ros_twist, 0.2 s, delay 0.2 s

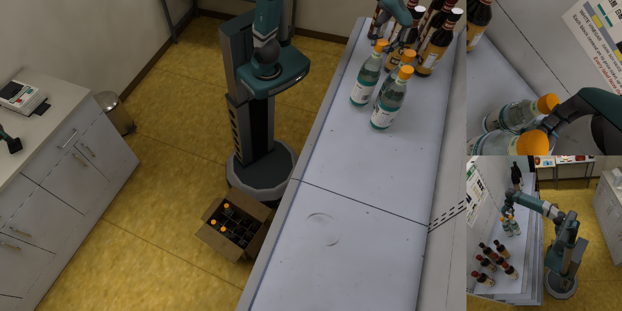R 491 94 1518, -6 -24 -97, 86 49 -18, 22, tips 15 28 124, 21 69 126, 5 61 123. Base. Camera 900 -599 2104, -49 21 -85, 53 84 -10

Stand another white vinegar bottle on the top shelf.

twist: {linear: {x: 0.006, y: 0.010, z: -0.004}, angular: {x: 0.04, y: 0.00, z: -0.04}}
gripper: {position: 0.007}
thumb: {thumb_x: 0.000, thumb_y: 0.000, thumb_z: 0.000}
index: {index_x: 0.000, index_y: 0.000, index_z: 0.000}
middle: {middle_x: 0.000, middle_y: 0.000, middle_z: 0.000}
cmd_vel: {linear: {x: 0.000, y: 0.000}, angular: {z: 0.00}}
